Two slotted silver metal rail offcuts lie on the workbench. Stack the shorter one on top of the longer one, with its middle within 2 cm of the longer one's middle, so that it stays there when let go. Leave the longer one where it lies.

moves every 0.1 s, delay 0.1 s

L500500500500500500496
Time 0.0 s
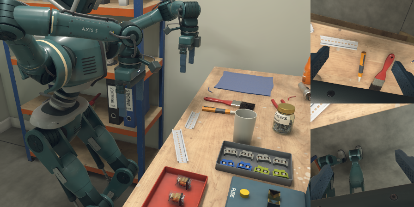C525 R480604454500600500465500406110e409535434 L529599536500600500536500593110e514555609

L500502498500496500500
L501506496500490501492
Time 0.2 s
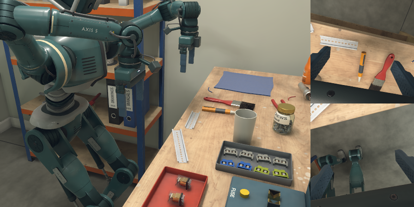C525 R480604454500600500465500406110e409535434 L529599536500600500536500593106e514555609

L502512493499482501500
L503516490499474502493
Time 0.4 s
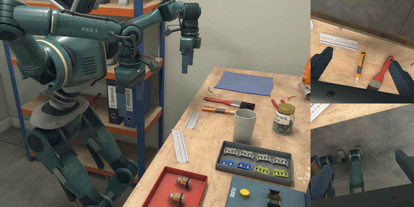C525 R480604454500600500465500406110e409535434 L530600535500600500527500596099e514555608

L503518489499470502500
L504519488499469502493
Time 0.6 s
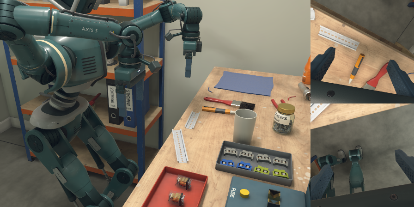C525 R480604454500600500465500406110e409535434 L530604532498600499506501600092e514556607

L504519488499469502500e501501491
L504519488499469502492e501502491
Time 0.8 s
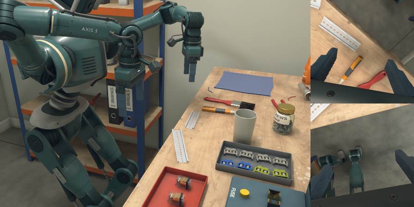C525 R480604454500600500465500406110e409535434 L531609529497600497477502597084e515557604

L503518489499469501500
L503520489499469502493
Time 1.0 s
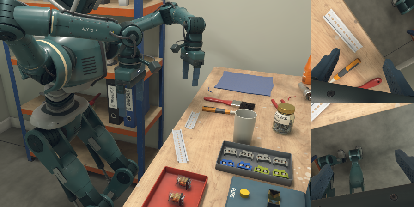C525 R480604454500600500465500406110e409535434 L532612527496600496460502592076e515557603

L504520488499469502500
L504521487499469502492
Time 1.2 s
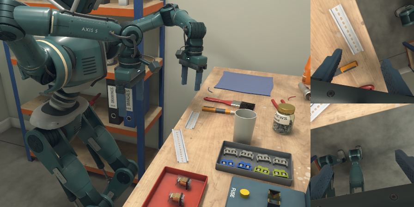C525 R480604454500600500465500406110e409535435 L532616525496600495440502580069e516559601

L504522486499469502500
L505525486499469502497
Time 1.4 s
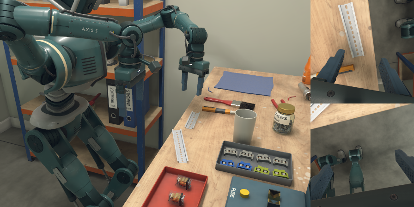C525 R480604454500600500465500406110e409535435 L533622521496600493420501560061e517561598

L505529486499473501500e502508486
L505533486499480500500
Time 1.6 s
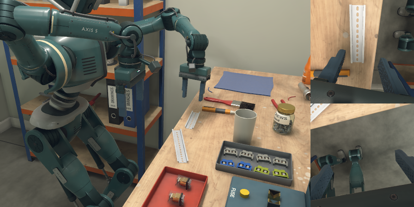C525 R480604454500600500465500406110e409535435 L535628518496600492409500542058e517563595

L504531487499488500500
L504525491500495500500
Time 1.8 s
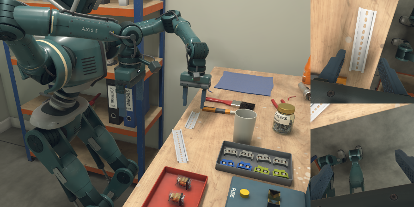C525 R480604454500600500465500406110e409535435 L535634516497600491406500534058e517565593

L502515495
hold
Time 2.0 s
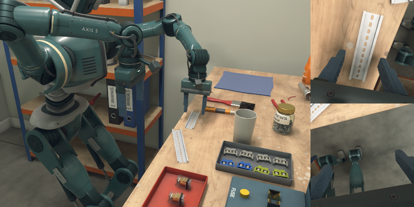C525 R481604454500600500465500406110e409535435 L536639514497600491405500531058e518568590

L500501499
hold
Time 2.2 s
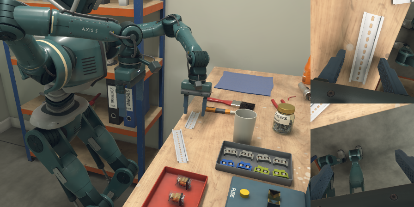C525 R480604454500600500465500406110e409535435 L536639514497600491405500531058e518568590

hold
L499504499
L497511498499500500500
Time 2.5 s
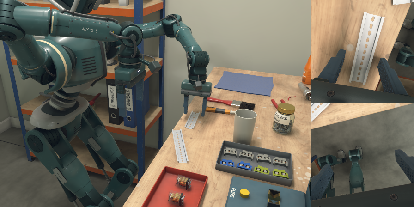C525 R480604454500600500465500406110e409535435 L536640514497600491405500531058e518569590

L497514498
L498512499
